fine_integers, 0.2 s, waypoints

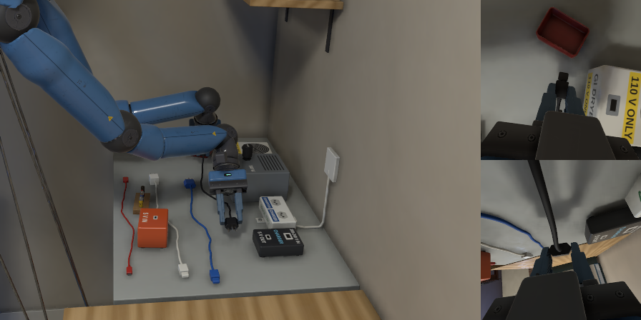R 549 -111 57, 0 -74 -68, 99 -8 9, 33. L 537 322 60, 4 46 -89, 100 -9 0, 19. Base. Camera 274 -1398 782, 20 90 -39, 98 -19 7
54893,-11112,5740,18204,16107,-7082,3313,53690,32212,5979,-20465,-18776,-5041,1856,0,0,0

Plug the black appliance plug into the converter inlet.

57799,-8392,7459,21952,13553,-4042,10,53868,28739,8362,-23000,-16529,-5228,21,34,13,2
